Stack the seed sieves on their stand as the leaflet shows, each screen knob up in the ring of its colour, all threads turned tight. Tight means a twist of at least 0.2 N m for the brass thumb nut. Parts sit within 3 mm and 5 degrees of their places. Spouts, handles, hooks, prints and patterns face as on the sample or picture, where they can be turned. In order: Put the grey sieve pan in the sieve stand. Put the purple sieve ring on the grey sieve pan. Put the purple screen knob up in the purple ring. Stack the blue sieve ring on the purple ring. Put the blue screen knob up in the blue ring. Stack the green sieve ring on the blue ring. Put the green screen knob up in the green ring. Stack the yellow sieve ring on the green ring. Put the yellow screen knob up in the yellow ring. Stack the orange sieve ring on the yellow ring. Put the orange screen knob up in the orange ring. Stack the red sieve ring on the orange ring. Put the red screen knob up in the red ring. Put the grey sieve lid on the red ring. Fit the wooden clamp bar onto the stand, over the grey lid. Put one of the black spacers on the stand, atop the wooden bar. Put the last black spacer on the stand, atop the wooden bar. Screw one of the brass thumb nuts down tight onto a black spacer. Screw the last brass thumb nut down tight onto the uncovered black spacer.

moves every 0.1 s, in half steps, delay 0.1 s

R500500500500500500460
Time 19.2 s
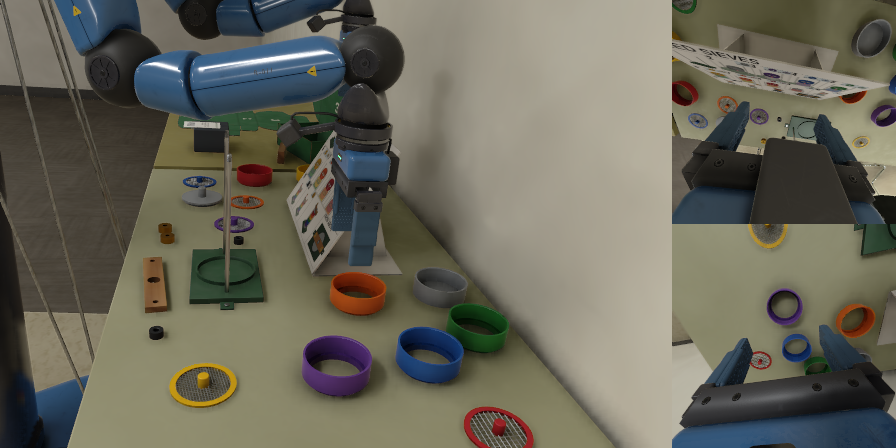C522 R515573415500600500479500598094e438526434 L514548535500600500521500402094e438513542

R497504489500498500460
R489512468500496500460
R483524444500492500460
R480532425500490500460
R475536413500488500471
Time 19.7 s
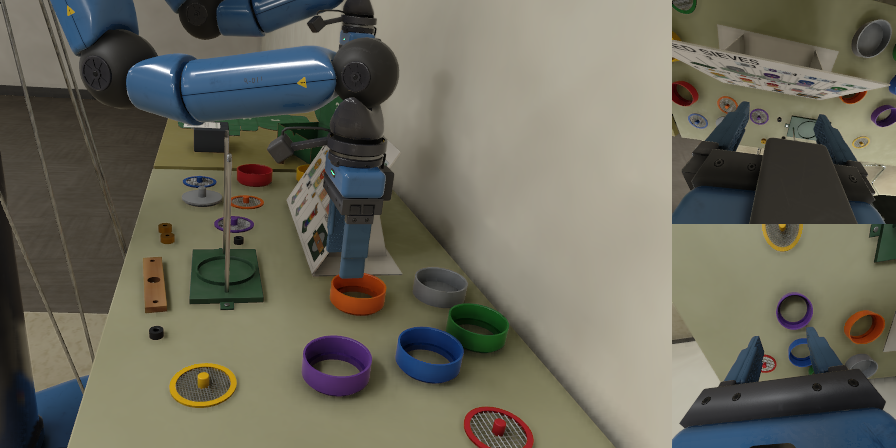C522 R511579401500600500473500596047e437526430 L514548536500600500521500402094e438513542

R474538409500486500500
R474540407500486500500
R474538407498488500500
R476538409498488500500
R475536411498488500500
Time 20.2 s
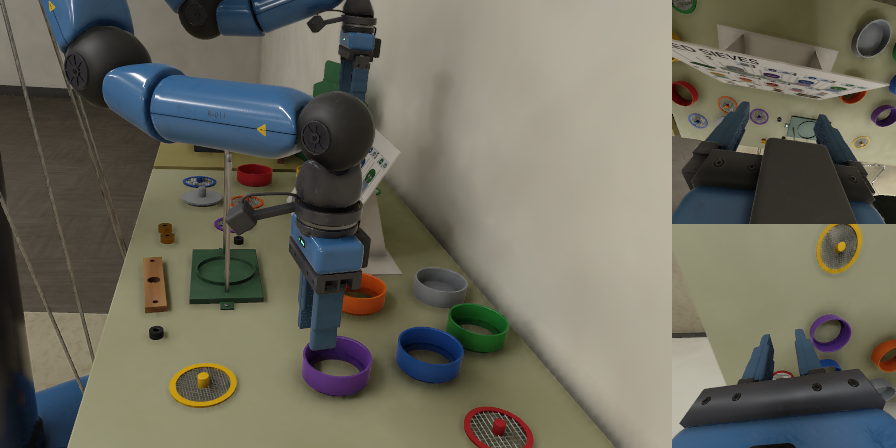C522 R505589378500600500462500592032e438524420 L514548535500600500521500402094e438513542

R478532424498490500500
R484524442500492500500
R490514465500494500500
R495504486
hold
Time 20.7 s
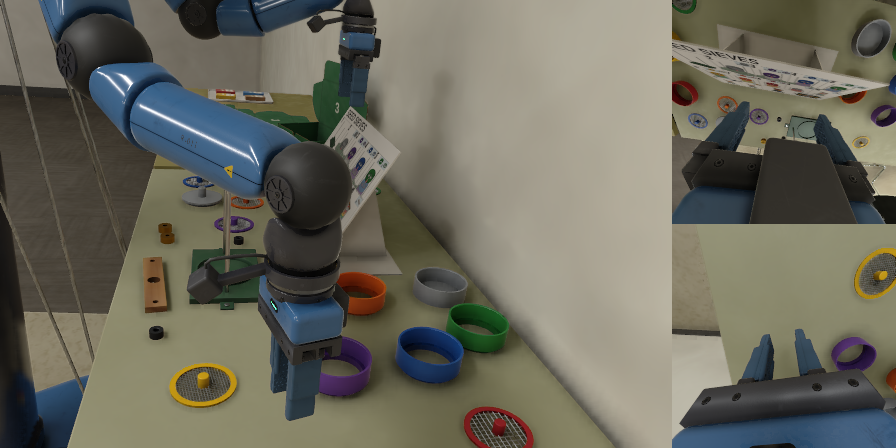C522 R501595364500600501455499590032e440521413 L514548535500600500521500402094e438513542

hold
hold
hold
B500500501
B499498505
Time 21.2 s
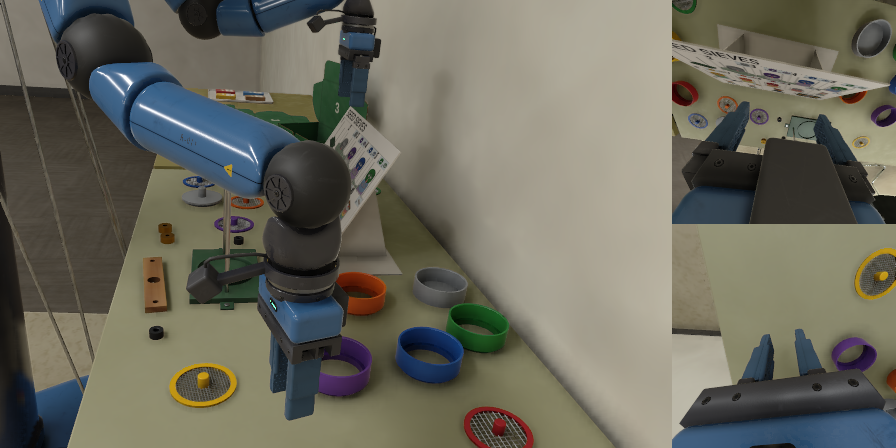C522 R501595364500600500456500590032e440521413 L514548536500600500521500402094e438513542

B497496514
B494492523
B492489532
B490487540
B489485549
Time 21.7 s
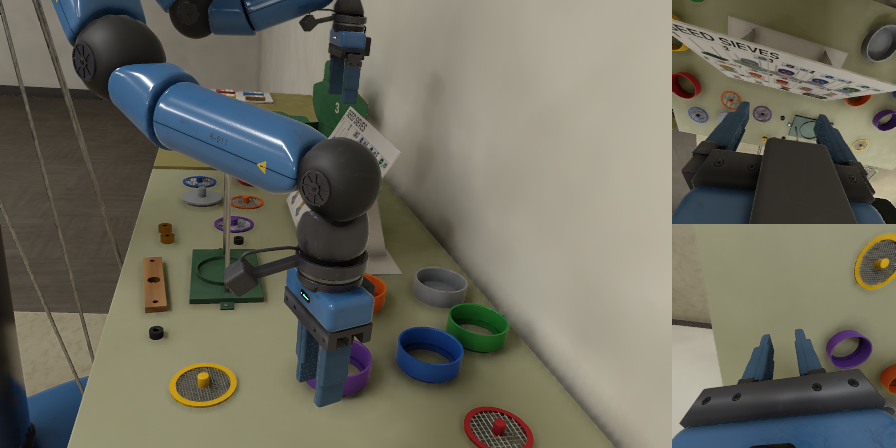C522 R511595373500600500447500585032e445521415 L507548544500600500531500405094e430513543

L498498500 B488482556
B486479562
B485478567
B484477571
B484475575
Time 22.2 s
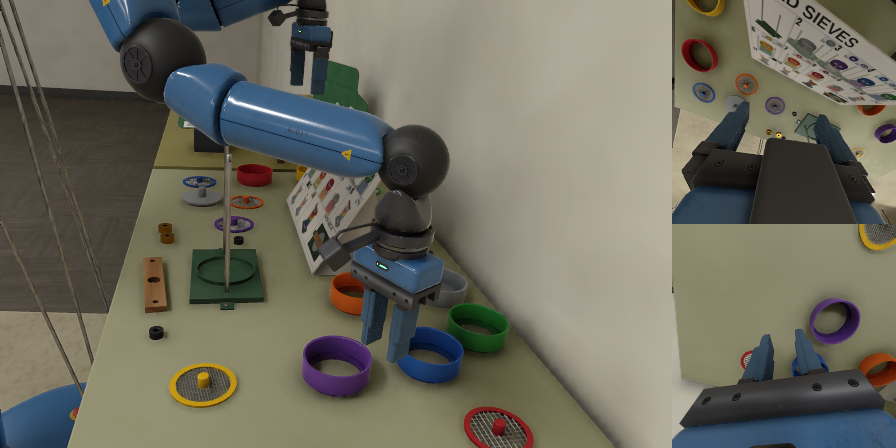C522 R531595396500600500428500569032e457521422 L485548562500600500553500415094e411513542

B483474578
B483474580
B482474580
B483474579
B483474577
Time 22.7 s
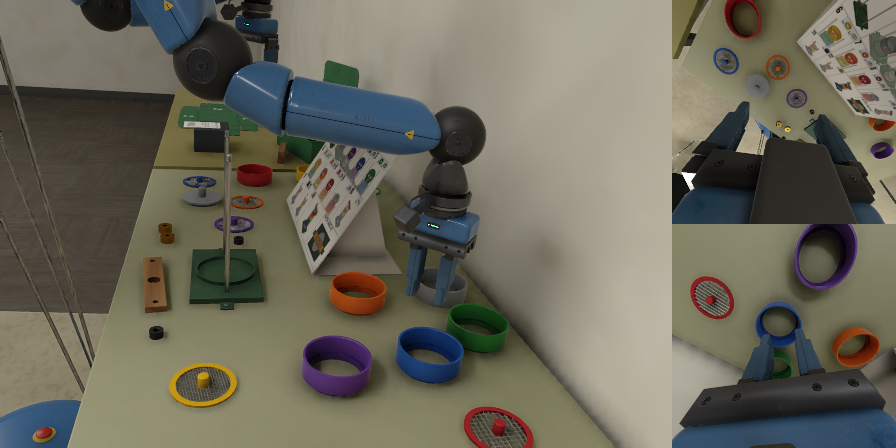C522 R547595432500600500410500544032e468521433 L453548576500600500576500435094e389513535

B484475574
B484477570
B486479566
B487481560
B488483553
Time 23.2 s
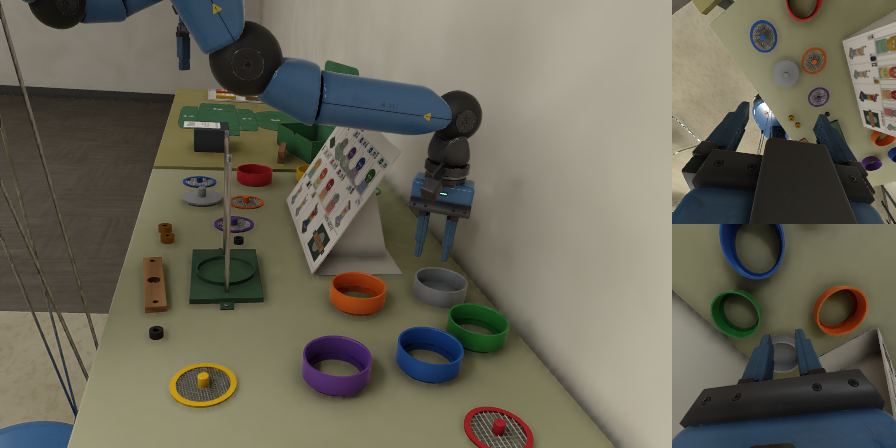C522 R552595465500600500402500519032e476521446 L424548579500600500591500457094e372513523

B489486545
B491488537
B494491529
B496493521
B497497511
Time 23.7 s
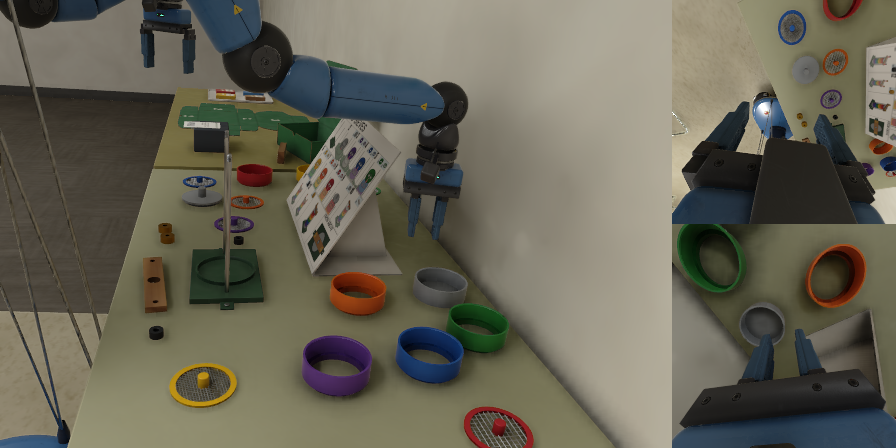C522 R551595482500600500400500506032e478521453 L408547578500600500595500470094e365513516

hold
hold
hold
hold
hold
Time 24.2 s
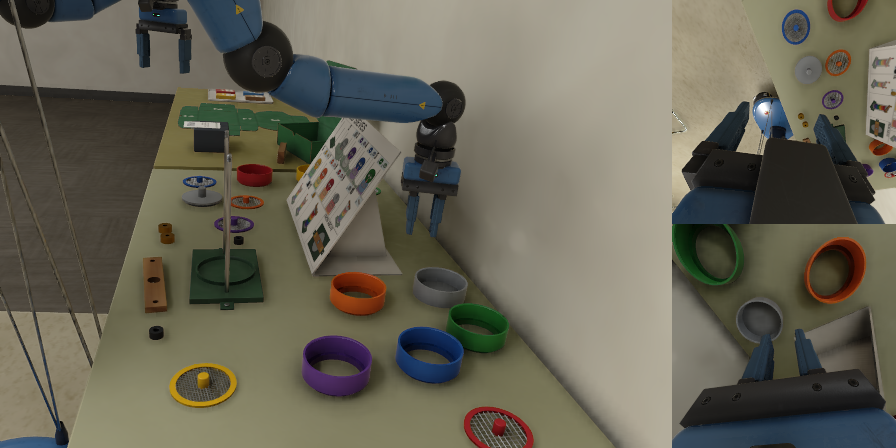C522 R550595483500600500400500505032e478521453 L407548578500600500596500470094e364513515

hold
R500504500 L500504500
R500516500e500516500 L500516500e500516500
R500530500e500534500 L498532500e500534500
R498540500e500544500 L498540500e500542500
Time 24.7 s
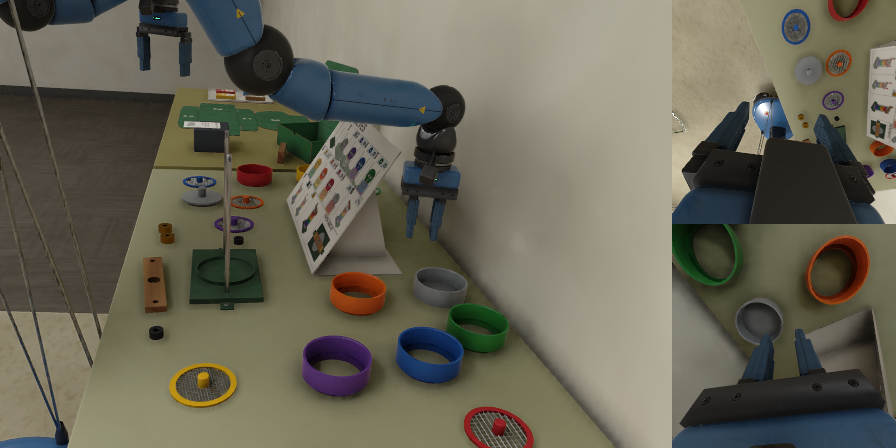C522 R550599482500600500400500505032e478524453 L408552578500600500596500470094e364517515

R500538500e500542500 L500538500e500540500
R500528500e500532500 L502528500e502530500
Re500514500
hold
hold
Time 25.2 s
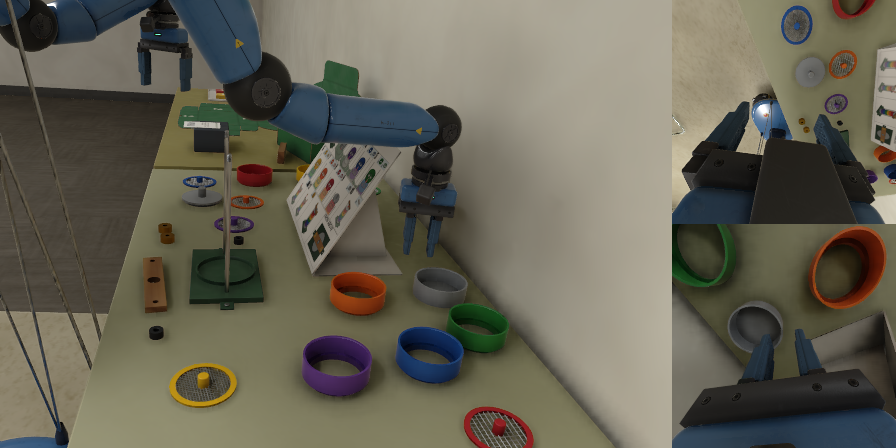C522 R550605483500600500400500505032e477531453 L408558578500600500596500470094e365523515

hold
hold
R506524501
R510544502500498500500
R508534500
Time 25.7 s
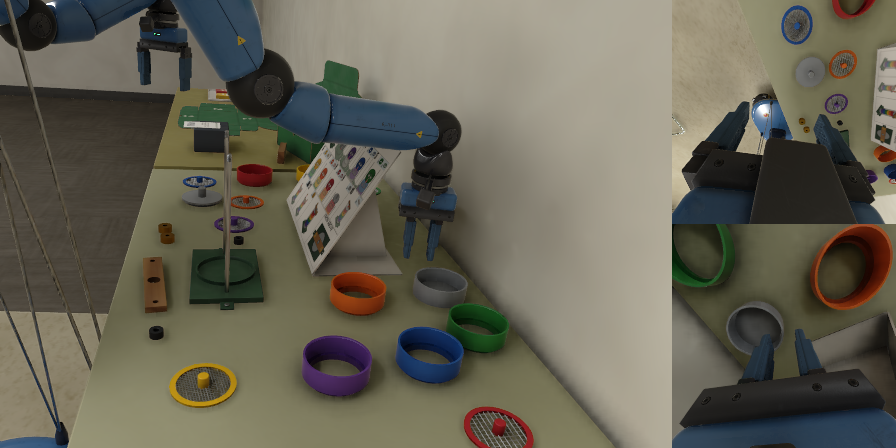C522 R551610483500600500400500505032e480529454 L408558578500600500596500470094e364523515

R504516499
R500506500
hold
L498500500
hold
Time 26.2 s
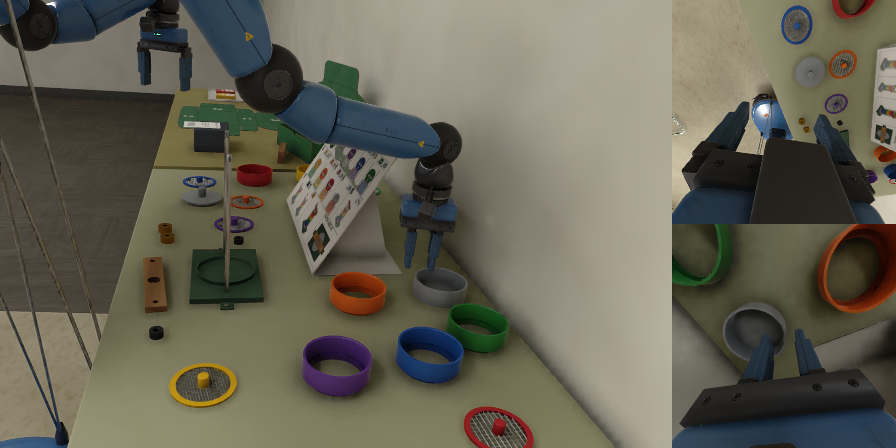C522 R552612483500600500400500504032e481528455 L408558578500600500596500470094e364523515

R500504500
R500520500
R500536500
R500538498
R500534498500500498468
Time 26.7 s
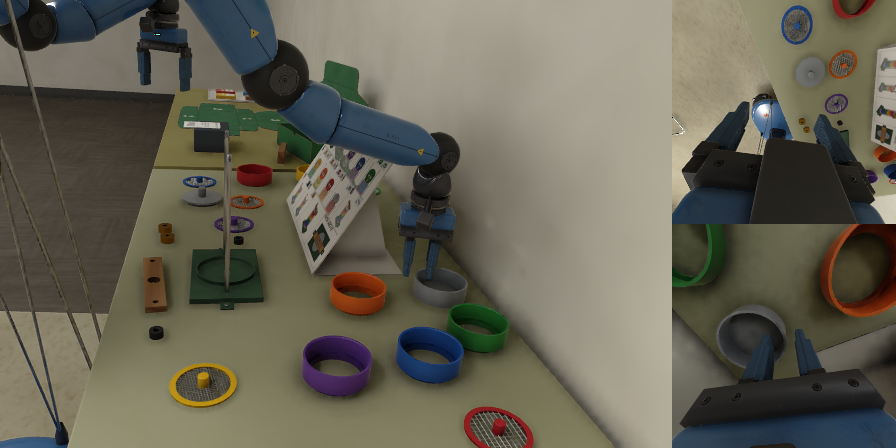C522 R552618483499600500400499504032e485526456 L408558578500600500596500470094e364523515

R500524500
R498514500500500500500
hold
R500500500
hold
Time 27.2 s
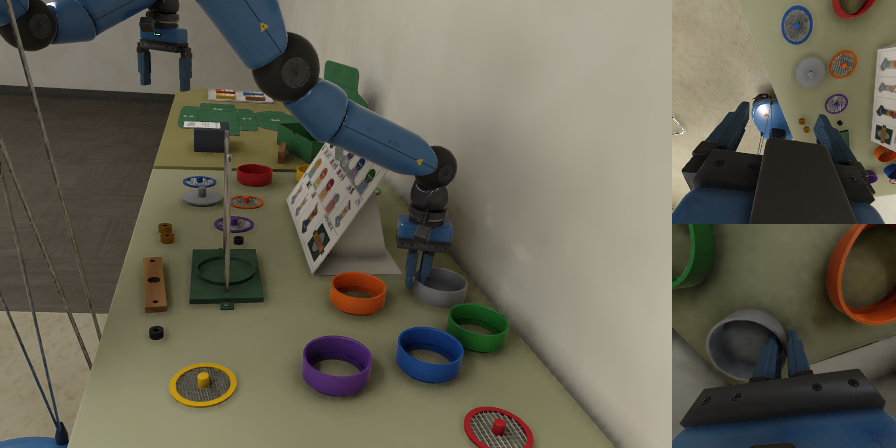C522 R552622483500600500400500505005e487524457 L408558578500600500596500470094e364523515

hold
hold
hold
R500480500
R498462500
R482454491500498500500
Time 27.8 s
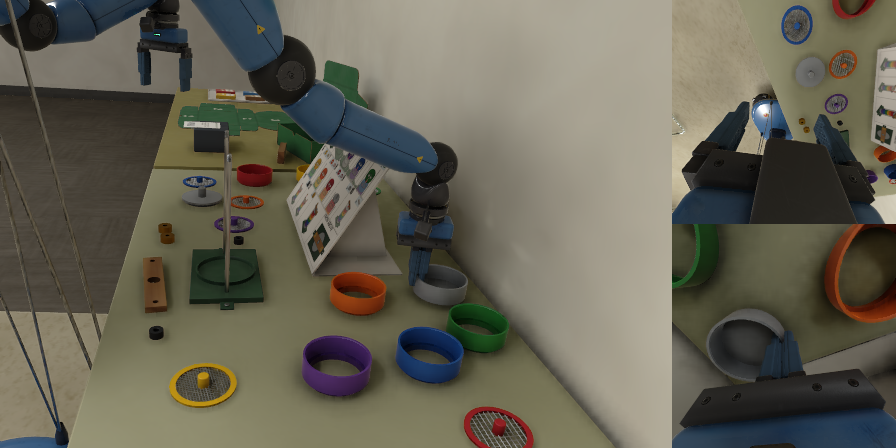C522 R552618483500600500400500504004e484527456 L408558578500600500596500470094e364523515

R459454483500494500500
R438458474500494500500
R427462469500494500500
R423466468500492500500
R423468468500492502500
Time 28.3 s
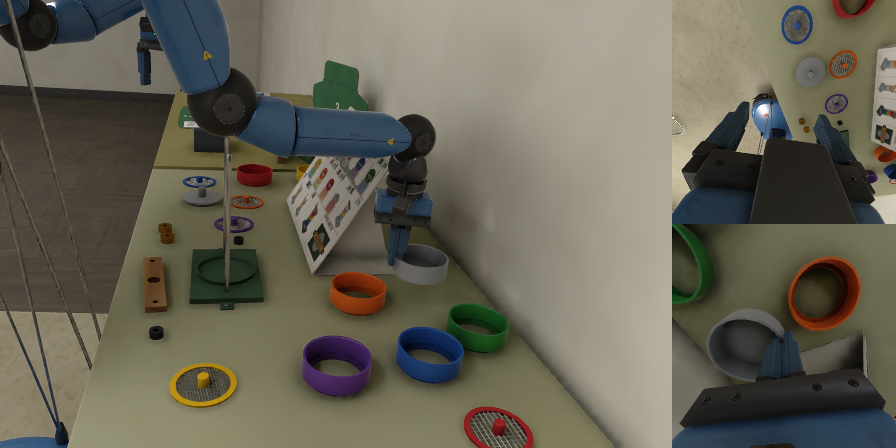C522 R536607476501600500400501499004e461539447 L408558578500600500596500470094e364523515

R426472467500494502500
R429474470500494502500
R440478475500494500500
R457484481
R476492490
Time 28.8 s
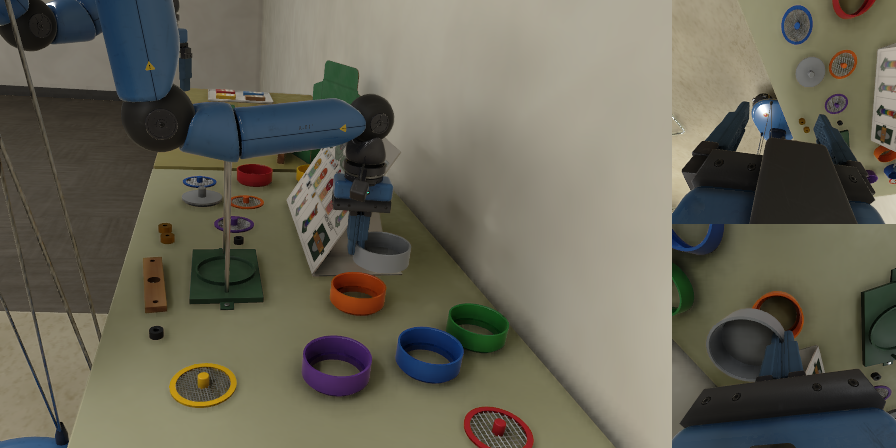C522 R519600469501600500400501493004e444543440 L408558578500600500596500470094e364523515

hold
hold
hold
hold
B501501494
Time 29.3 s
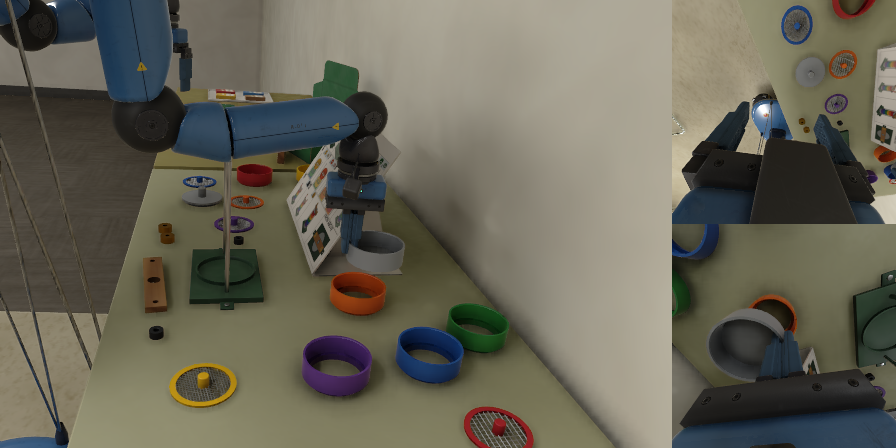C522 R518600468500600500400500493004e443543439 L408558578500600500596500470094e364523515

B501502484
B502503472
B503504462
B505505453
B505506444
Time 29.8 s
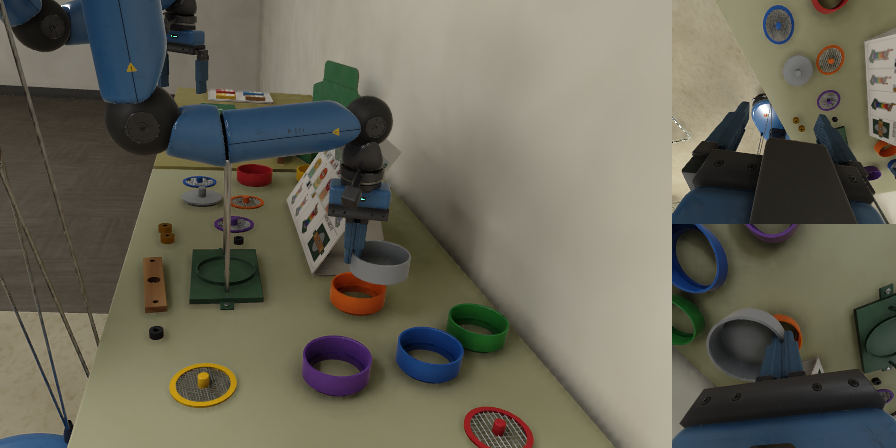C522 R519600454500600500400500505004e442543434 L423558575500600500591500459094e373523518

R500500500 B505507437
B506507431
B507507426
B507508424
B507508423
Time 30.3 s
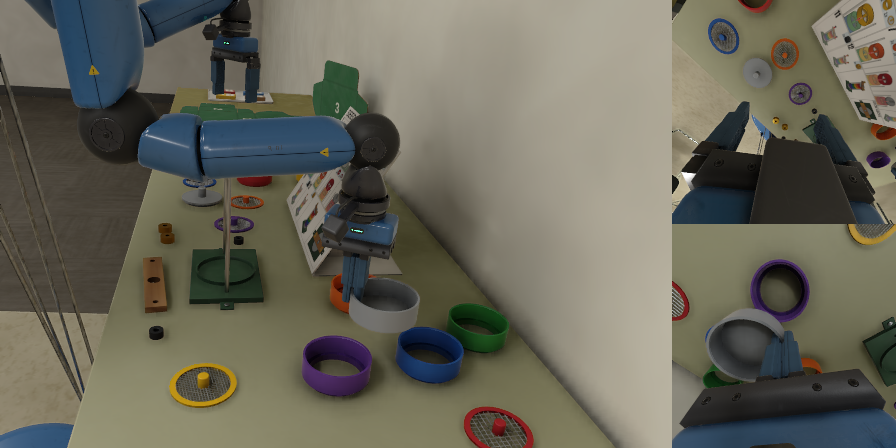C522 R517600420500600500405500532004e437543421 L457558563500600500577500436094e393523521

B507508424
B506507426
B506507431
B505506437
B505506443
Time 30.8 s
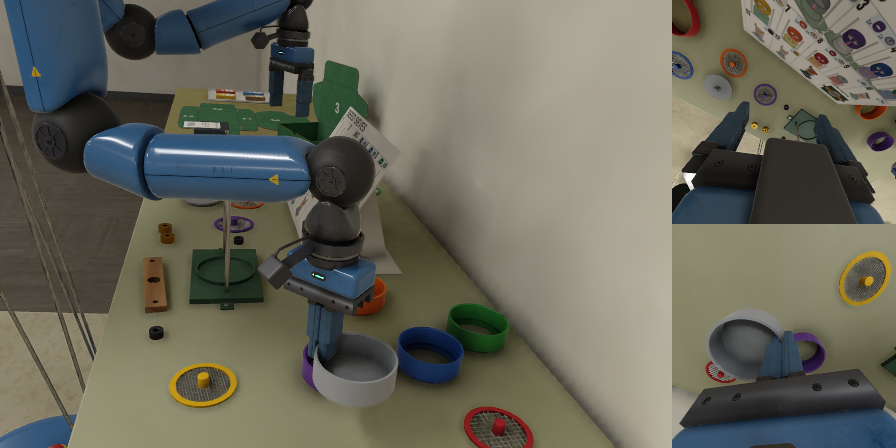C522 R506600387500600500417500556004e429543410 L487558541500600500557500418094e414523518

B504505452
B503504462
B502503472
B502502483
hold
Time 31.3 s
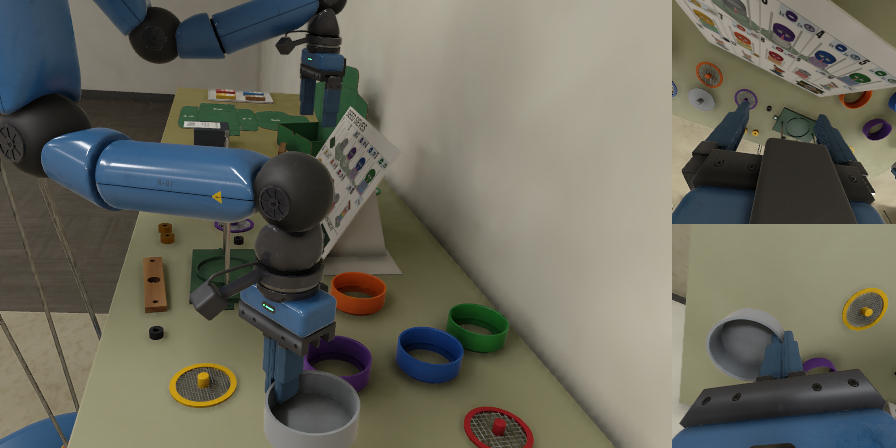C522 R497600372500600500426500567004e424543406 L499558528500600500545500411094e424523515

hold
hold
hold
R497500503
R491500520500498500500
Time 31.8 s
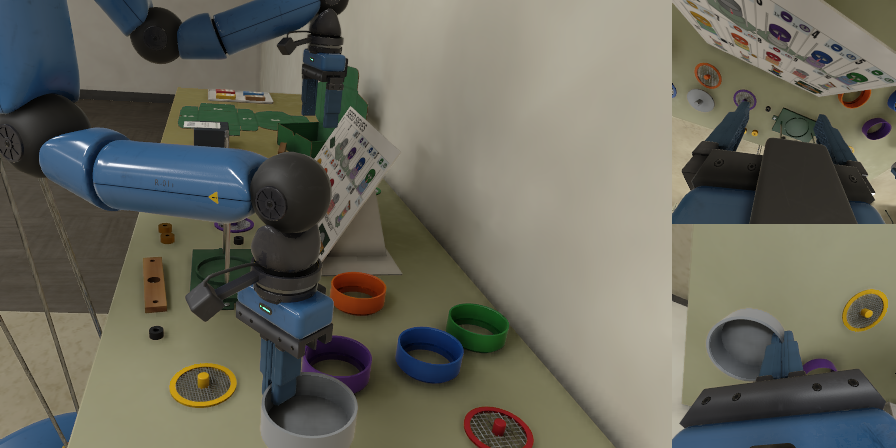C522 R497600373500600500426500567004e424543406 L499558528500600500546500411094e424523515

R483500543500496500500
R475502568500494500500
R466504586500492500500
R462504593500490500500
R459504595502490500500
